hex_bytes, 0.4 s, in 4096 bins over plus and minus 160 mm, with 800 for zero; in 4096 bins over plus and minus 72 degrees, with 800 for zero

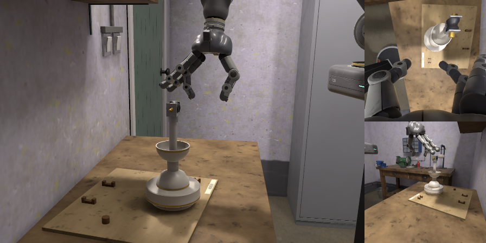R 73 172 1038, -9 96 -28, -95 -1 30, 70, tips 0 -48 176, 30 122 159, 0 46 178, -30 122 159. Camera 482, 0 24 97, 100 -1 0

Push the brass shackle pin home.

74B6F975B8008008008A8800800800800800800800800800800800800
